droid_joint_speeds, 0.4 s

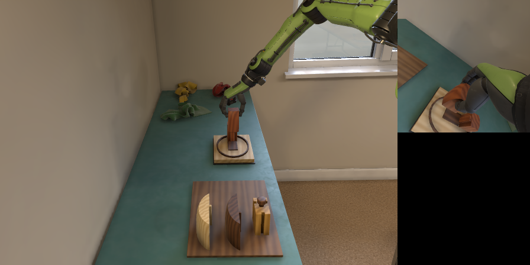R joints -54 101 80 3 107, 420 -608 994, 1 -2 -100, 99 -16 1, 38, tips 16 19 124, 24 72 125, 6 72 125, -10 43 56. Torso joints 853. Base. Camera 696 648 1547, -9 -89 -44, -99 12 -4

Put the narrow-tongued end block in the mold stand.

[0.00, 0.00, 0.00, 0.00, 0.00, 0.75, -0.004, 0.000, 0.000, 0.000, 0.000, 0.000, 0.000, 0.000, 0.000, 0.000, 0.000, 0.000, -0.039, 0.000, 0.000, 0.000]
